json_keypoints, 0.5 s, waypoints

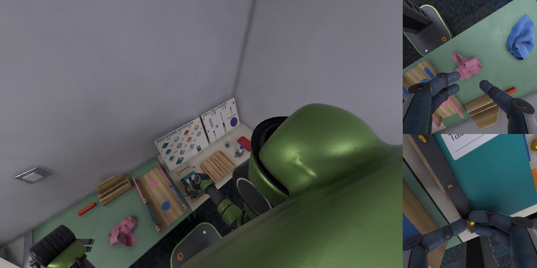R 351 -177 806, -1 -1 -100, -38 -93 1, 5, tips 0 -12 128, 12 8 129, -12 13 130. L 402 342 1085, 0 0 -100, 57 82 0, 32, tips 0 25 145, 12 -24 147, -12 -24 147. Base. Head -39 50. Camera 92 -48 1814, 50 -40 -77, -62 -78 0
{"right": {"points": [351.9, -176.5, 925.7, 355.7, -165.5, 805.6, 346.1, -189.1, 805.9], "thumb": [0.0, -12.2, 128.1], "index": [11.5, 7.9, 129.1], "middle": [-11.5, 13.0, 130.4]}, "left": {"points": [401.4, 341.5, 1204.5, 416.5, 362.7, 1084.6, 387.0, 320.4, 1084.5], "thumb": [0.0, 24.5, 145.1], "index": [11.5, -24.0, 146.9], "middle": [-11.5, -24.2, 146.8]}, "base": [0.0, 0.0, 0.000], "head": [-0.675, 0.873]}

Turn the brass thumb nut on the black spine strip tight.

{"right": {"points": [350.5, -176.9, 924.9, 362.4, -171.7, 805.0, 339.8, -182.1, 804.9], "thumb": [0.0, -11.6, 128.9], "index": [11.5, 8.4, 129.0], "middle": [-11.5, 13.0, 130.0]}, "left": {"points": [401.6, 341.3, 1204.6, 416.7, 362.6, 1084.6, 387.1, 320.2, 1084.6], "thumb": [0.0, 24.6, 145.0], "index": [11.5, -23.8, 146.9], "middle": [-11.5, -24.1, 146.9]}, "base": [0.1, 0.1, 0.000]}
